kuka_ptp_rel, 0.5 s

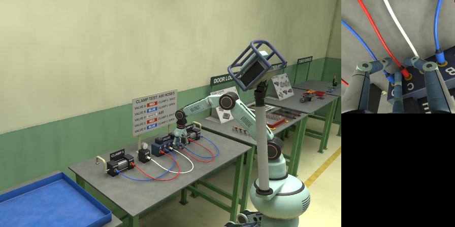R joints -15 34 76 -4 56 -14, 564 148 50, 5 1 -100, 86 50 5, 31, tips 0 -24 146, 21 12 146, -20 12 146. Torso joints 162. Base. Camera -667 1525 932, 66 -68 -32, -71 -70 3

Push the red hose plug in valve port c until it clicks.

PTP_REL {A1 0.21, A2 0.70, A3 -0.62, A4 0.18, A5 0.62, A6 -0.29}
GRIP(19.4)
SET_thumb({thumb_x 0.0, thumb_y 6.9, thumb_z 0.0})
SET_index({index_x -6.5, index_y -3.4, index_z 0.0})
SET_middle({middle_x 6.0, middle_y -3.5, middle_z -0.1})
